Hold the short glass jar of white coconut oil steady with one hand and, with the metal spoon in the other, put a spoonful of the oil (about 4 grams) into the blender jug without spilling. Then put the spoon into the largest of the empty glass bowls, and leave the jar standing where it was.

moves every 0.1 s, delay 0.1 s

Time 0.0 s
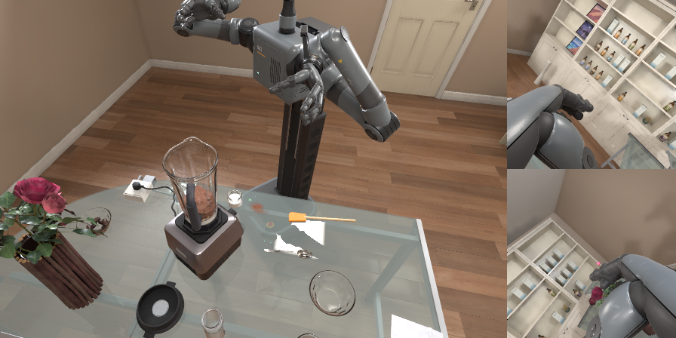C545 R464571490517505402402496483096t517487622i529606624m506607625r482607621e426612596 L525597411423529443440496580096t517513622i529394624m506393625r482393621e611642448

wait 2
Lr501511502
Lr504542495
Lr505563468
Lr504552450
Lr501525456
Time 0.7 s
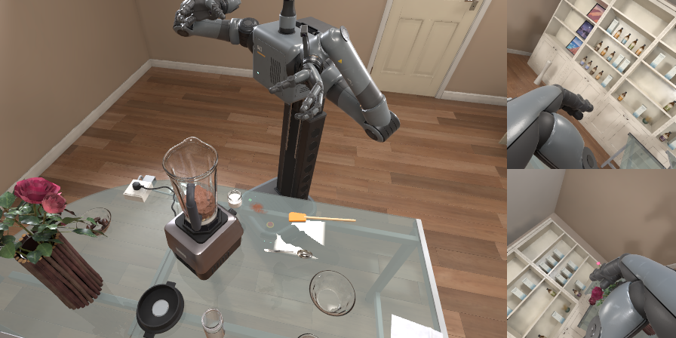C545 R464571490517505402402496483096t517487622i529606624m506607625r482607621e426612596 L525597411423529443440496580096t517513622i529394623m506393625r487448604e611642448

hold
Lr500501493
Lr500499495
R500502499t500504501i500496501m500495500r500495500 L501502499501499500500t500494502i499506501m500506500r500499496
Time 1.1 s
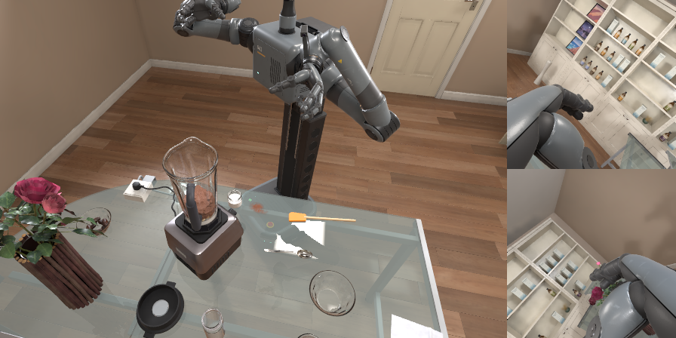C545 R464571490517505402402496483096t517487622i529606624m506607625r482607621e426612596 L525597411423529443440496580096t517513622i529394623m506393625r487461571e611642448

R500505498501499500500 L503504496501498501500t500489502i499511501m500512500e505499504
R501512496503497500500i500496501m500495500r500495500 L507510491503496501500t500488502i499511501m500512500e512496510
R501519493505496500500t500505501i500495500m500495500r500495500 L511516486505493502500t500488500i499512500m500512500e511500511
R502527490506494501500t500508502i500496501m500499500 L514523480507491503500t500490500i499512500m500512500e513499514
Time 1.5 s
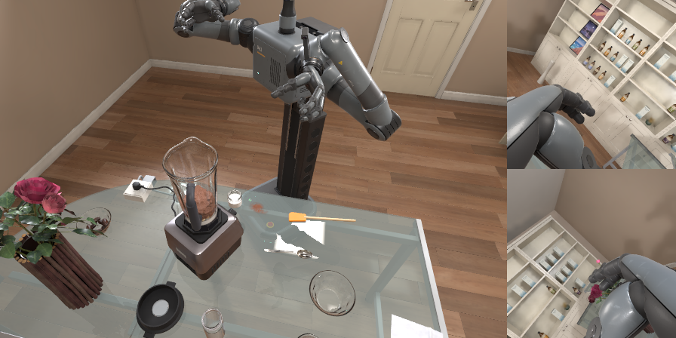C545 R464575489519508402402496480094t517491623i529601625m506602625r483601621e426615597 L527600408425531441436492576080t517502624i528406625m506405625r487460567e614642451

R502534487507492501500t500519503i499491502m500496501 L516529475509488504500t500491500i499511500m500512500e514496514
R502538486507491501500t500504501i500498500m500499500 L517534474510486504500t500489500i499511500m500512500e511495511
R501540486507491502500t500510501i500494501m500495500 L516536475510486504500t500490500i499511500m500512500e511490510
R500542487507491502500t500515500i500491501m500494500 L515538476511486504500t500491500i499512500m500512500e508490506
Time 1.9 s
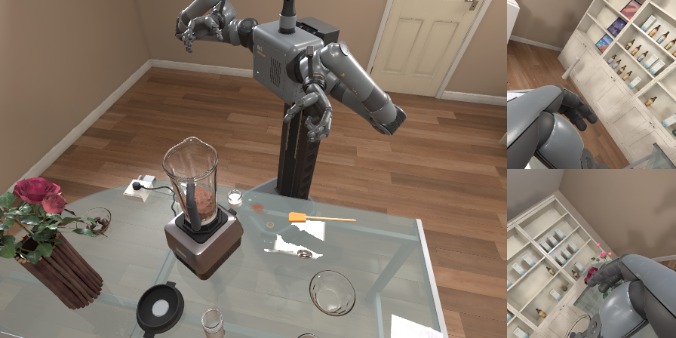C545 R465591483531518407405497468077t517503625i528594626m506598625r483598621e426623599 L534614397435535432424479562053t517489624i527420625m506420625r487460567e620640457

R500542488506491502500t500497499i500501500m500499500 L513539478511486504500t500491500i499505500m500505500e503491501
R500543489506491502500t500487498i501507499m500503500 L511540481511485505500t500491500i500505500m500505500e502486498
R499542489505491502500i501509498 L510541483511485505500t500496499i500504499m500503499r500500499e500486496
R499542490504491502500 L509541485511486504500t501483496i499512498m500512497r500500497
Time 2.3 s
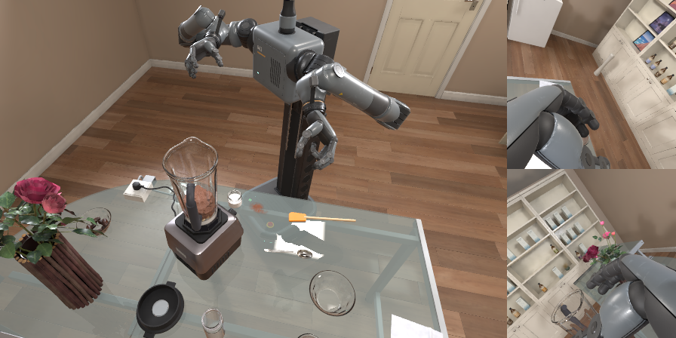C545 R466610478542528414411498455079t517501625i528596626m506597625r483598621e428631603 L541632388448542426415465539033t517479624i526429625m506429625r487460567e621635457

R499543491504492503500 L508541487511486504500t500499500i500501500m500501500r500501500
R498543492504492503500 L507542489511486504500t501488497i500505499m500505499r500500499
R499543493503491503500 L505542491511486505500t499505502i500495501m500495502r500500502e493492490
R498543493503491503500 L504542494511486505500t499504501m500497501e492488489
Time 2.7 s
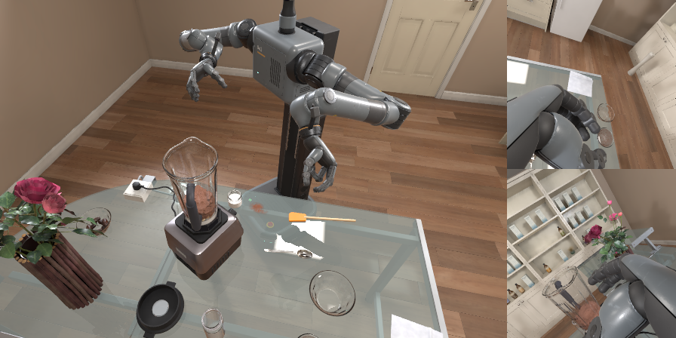C545 R466628474552534422417497444086t517496624i528598625m506598625r483598621e429636605 L544650382461551423412455514018t518469622i525435624m506435623r487460566e618633453

R497544494503492503500 L503541496511486504500r500500501e490493488
R497544494502492503500 L502541497511486504500
R498543494502492503500 L501540499511487505500
R498543495502492504500 L501539500511487505500
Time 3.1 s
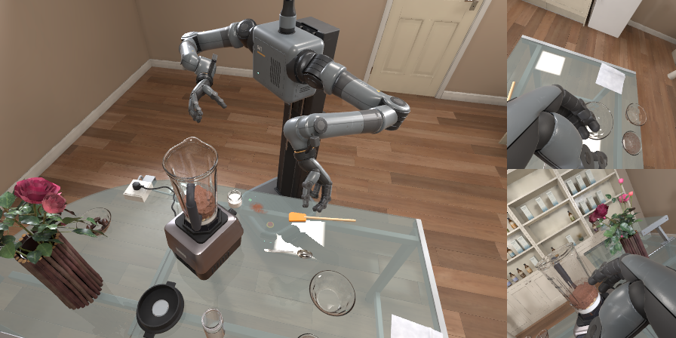C545 R465648472560539430425496433086t517496624i528598625m506598625r483598621e430638605 L546669381475561425415449487027t517475624i525431625m506431625r487460567e613633448

R498543496501491504500 L500538502511486505500
R498540496501492504500 L498535504510487504500
R497535497501494504500 L497531504509489504500e489501491
R497534498501494504500 L497528504508490504500e490500492
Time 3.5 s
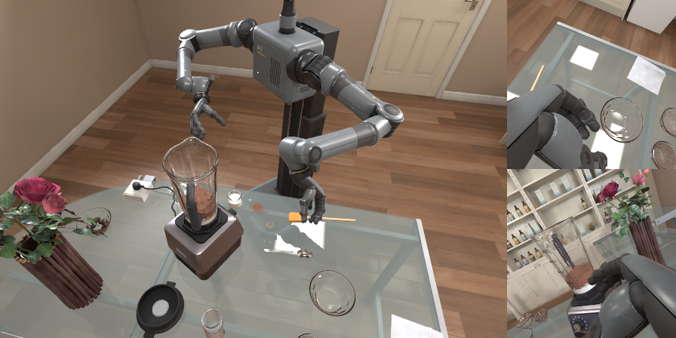C545 R465664470565544438434493425086t517496624i528598625m506598625r483598621e428634602 L547684382484570430423447465027t517475624i525431625m506431625r487460567e609636445

R496537498500493504500e493456464 L497529505509489504500e490512495
R495541498500493505500e497476465 L495532506511487504500
R497545499501492505500e500493468 L493534508511486505500
R496545499501492505500 L492533509511486505500
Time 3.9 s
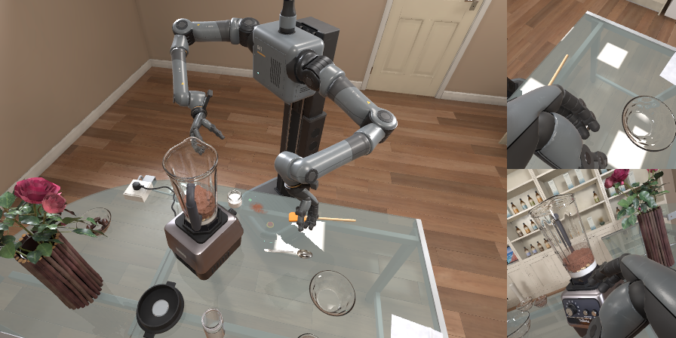C545 R463683469568548445443488419086t517496624i528598625m506598625r483598621e425619585 L545699385493579440436450442028t517475624i525431625m506431625r487460567e603643442

R496544499501492505500 L491531510511486505500
R496543499500493506500 L489529510510486505500e485513496
R497543499500493506500 L489528510510486505500
R497543499500493506500e507518476 L488526509511487505500
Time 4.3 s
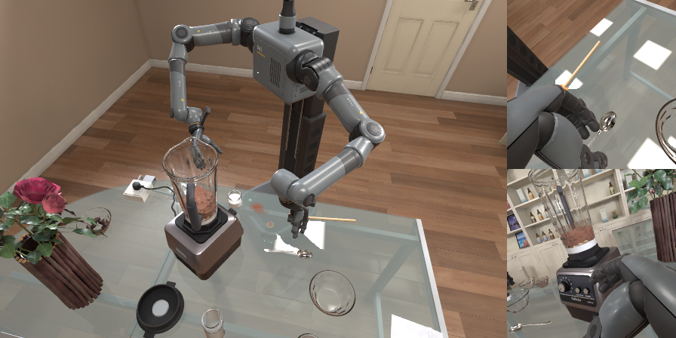C545 R461703468570554454454484412086t517496624i528598625m506598625r483598621e427625573 L541713389499588452454457422028t517475624i526431625m506431625r487460567e596651441

R496543500499493506500e509520476 L487525510511487504500
R497543500499493506500e511524478 L486525510510486504500
R500540498499494506500 L487526509509488504500
R503536497500496505500 L490527508507490504500
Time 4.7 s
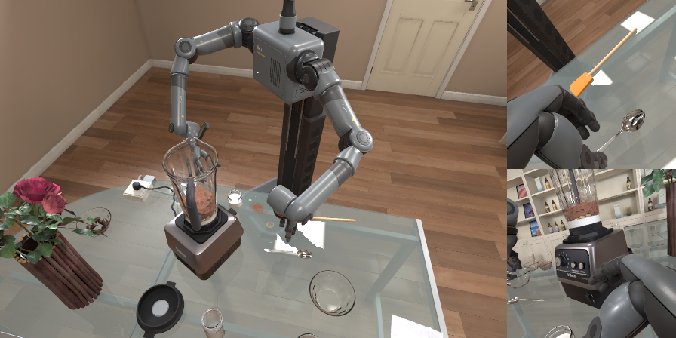C545 R460722468570559461466480408086t517496624i528598625m506598625r483598621e432635563 L535725394502594466475468409028t517475624i525431625m506431625r487460567e588660442

R508531495500497504500 L493529506505493503500
R512526493500498503500 L496530504504496502500
R513519492 L498528502502498501500
R512514493 L499523500
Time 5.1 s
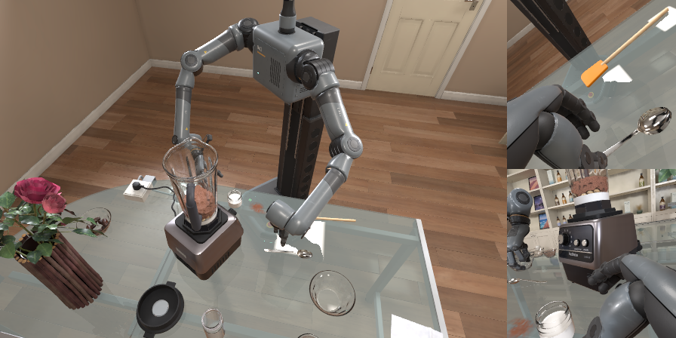C545 R464735466569563464471478407086t517496624i528598625m506598625r483598621e438645558 L533738396501597474484474405028t517475624i526431625m506431625r487460567e583665443

R509509496 L500516500
R506505498 L500509500
R504502499 L500505501
hold
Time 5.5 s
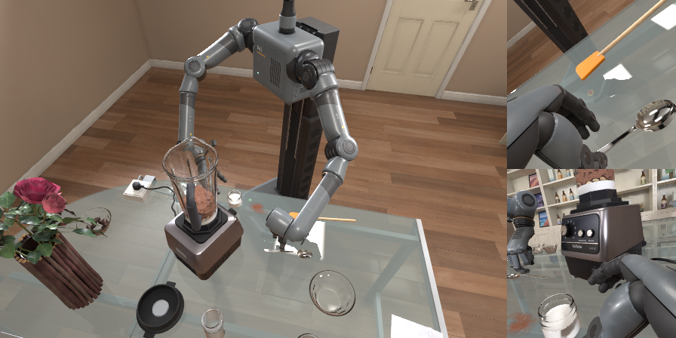C545 R467738464569563464471478407086t517496624i528598625m506598625r483598621e440647556 L532744396501597474485474405028t517475624i525431625m506431625r487460567e581666444

L501500500
hold
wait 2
L501500500t500497500i500501500m500501500
L502502499t501490498i500505499m500504499r500500499
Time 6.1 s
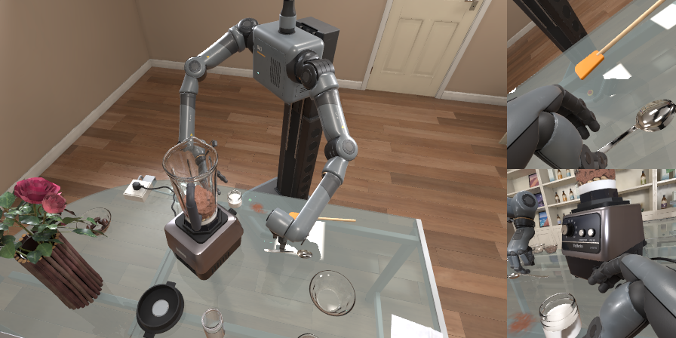C545 R467738464569563463471478407086t517496624i528598625m506598625r483598621e439647556 L533744396501597474485474405027t517475624i525431625m506431625r487460567e581666444

L503503499t500497500i500501500m500501500r500499500
L503503499500499500500t501490498i500505499m500505499r500500498
L504503499t500504501i500500501m500501501r500500501
L504504499
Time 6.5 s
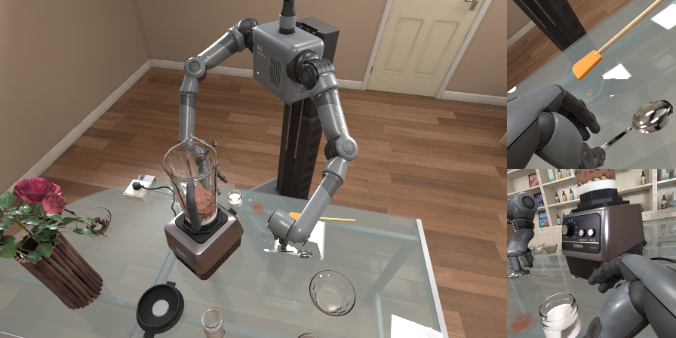C545 R467738464569563463471478407086t517496624i528598625m506598625r483598621e439647556 L534746396501597474485474404015t517467623i525436624m506435624r487460566e581666444

L503504499i500498500r500500501
L502504500m500499500
L501504500
L501505500
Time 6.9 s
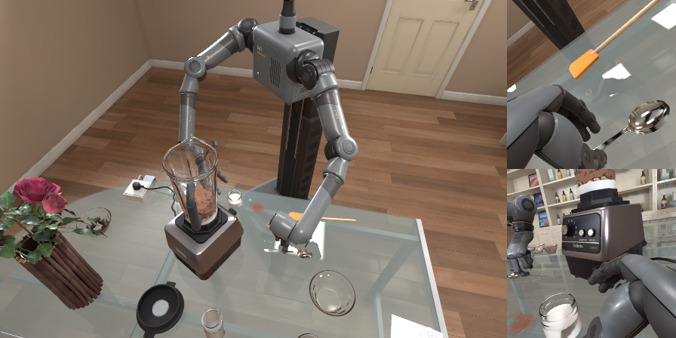C545 R467738464569563463471478407086t517496624i528598625m506598625r483598621e439647556 L535748396501597474486474404022t517473624i525434624m506434625r487460567e581667444

L500505500
L500505500
L500505500
L500505500
